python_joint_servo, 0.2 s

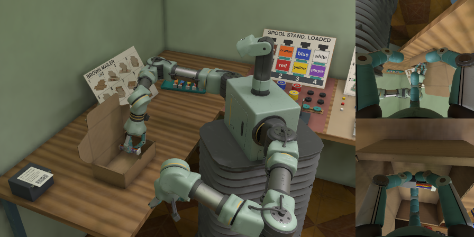R joints 93 46 -94 116 -132 101 111, 491 -211 856, 19 -2 -98, -30 95 -7, 17, tips 0 -15 144, 10 4 144, -21 11 147. L joints 92 64 -78 110 -88 92 49, 436 222 971, -1 -57 -82, 87 40 -29, 45, tips 0 31 133, 27 -15 132, -26 -15 133. Torso joints 267. Base. Camera 607 1079 1817, -20 -82 -54, -97 25 -1
right.servo_j([1.616, 0.800, -1.642, 2.017, -2.301, 1.768, 1.940])
right.gripper.move(0.017)
right.move_thumb(0.000, -0.015, 0.144)
right.move_index(0.010, 0.004, 0.144)
right.move_middle(-0.021, 0.011, 0.147)
left.servo_j([1.598, 1.123, -1.359, 1.924, -1.532, 1.599, 0.849])
left.gripper.move(0.045)
left.move_thumb(0.000, 0.031, 0.133)
left.move_index(0.027, -0.015, 0.132)
left.move_middle(-0.026, -0.015, 0.133)
torso.move(0.267)
base.move(0.000, 0.000, 0.000)

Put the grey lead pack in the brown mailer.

right.servo_j([1.574, 0.801, -1.683, 2.017, -2.332, 1.696, 1.986])
right.gripper.move(0.002)
right.move_thumb(-0.001, -0.013, 0.143)
right.move_index(0.006, 0.004, 0.143)
right.move_middle(-0.015, 0.009, 0.144)
left.servo_j([1.609, 1.121, -1.357, 1.920, -1.530, 1.611, 0.847])
left.move_index(0.026, -0.015, 0.132)
left.move_middle(-0.027, -0.015, 0.132)
torso.move(0.262)
